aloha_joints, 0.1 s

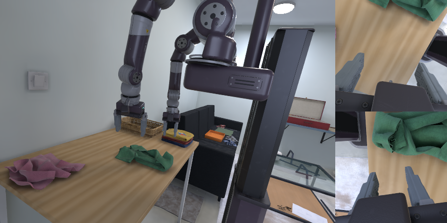R joints 0 34 84 65 -109 -9 7, 267 -156 161, -11 15 -98, 98 20 -8, 50. L joints 3 10 90 72 72 15 -150, 325 148 243, 6 -25 -97, -97 -26 0, 94. Torso joints 985. Base. Camera -33 670 463, 37 -91 -19, -91 -40 14
[0.057, 0.175, 1.569, 1.263, 1.263, 0.266, -2.615, 1.00, 0.004, 0.597, 1.474, 1.131, -1.907, -0.157, 0.130, 0.53, 0.985, 0.000, 0.000, 0.000]

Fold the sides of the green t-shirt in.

[0.056, 0.183, 1.558, 1.265, 1.258, 0.266, -2.609, 1.00, 0.048, 0.498, 1.645, 0.972, -2.103, -0.154, 0.407, 0.53, 0.984, 0.000, 0.000, 0.000]
